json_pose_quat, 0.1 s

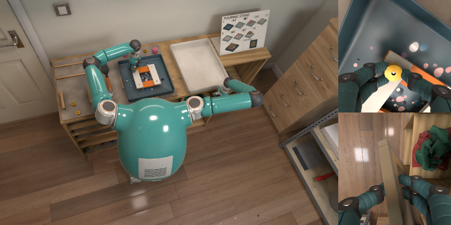R 302 -528 -14, 1 0 -100, 96 27 1, 9, tips 0 -13 144, 12 13 145, -12 12 145. L 537 65 74, 0 1 -100, 65 -76 0, 18, tips 0 18 145, 12 -19 147, -12 -16 147. Base. Camera -519 127 1476, 44 -17 -88, -12 -98 13
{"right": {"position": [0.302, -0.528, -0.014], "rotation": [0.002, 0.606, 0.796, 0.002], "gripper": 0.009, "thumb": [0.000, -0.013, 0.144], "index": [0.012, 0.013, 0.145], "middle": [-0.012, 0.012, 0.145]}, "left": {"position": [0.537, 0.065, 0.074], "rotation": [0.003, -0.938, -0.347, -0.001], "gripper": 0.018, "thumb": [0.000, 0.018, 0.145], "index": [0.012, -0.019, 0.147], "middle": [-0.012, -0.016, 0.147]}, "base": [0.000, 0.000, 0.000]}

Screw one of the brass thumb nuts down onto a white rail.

{"right": {"rotation": [0.003, 0.606, 0.796, 0.002], "gripper": 0.000, "thumb": [0.000, 0.006, 0.135], "index": [0.012, -0.006, 0.137], "middle": [-0.012, -0.002, 0.139]}, "left": {"position": [0.536, 0.065, 0.073], "rotation": [0.006, -0.994, -0.105, 0.001], "gripper": 0.003, "thumb": [0.000, 0.001, 0.139], "index": [0.012, -0.005, 0.142], "middle": [-0.012, -0.003, 0.142]}}
